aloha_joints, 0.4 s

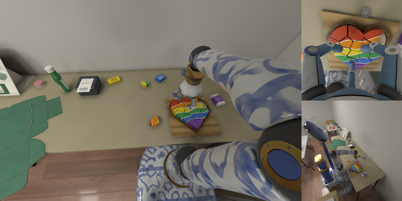R joints -12 -14 -17 126 -8 66 112, 333 -54 73, 2 -7 -100, -39 -92 5, 48, tips 0 -32 133, 28 16 132, -28 16 133. Torso joints 242. Base. Camera 13 147 535, 59 -4 -81, -6 -100 0
[-0.212, -0.246, -0.295, 2.205, -0.148, 1.149, 1.949, 0.34, 0.000, -0.032, 0.133, 0.028, 0.016, 0.132, -0.028, 0.016, 0.133, 0.242, 0.000, 0.000, 0.000]

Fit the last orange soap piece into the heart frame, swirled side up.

[-0.425, -0.349, -0.248, 2.289, -0.128, 1.198, 1.415, 0.34, 0.000, -0.032, 0.133, 0.028, 0.016, 0.132, -0.028, 0.016, 0.133, 0.242, 0.000, 0.000, 0.000]
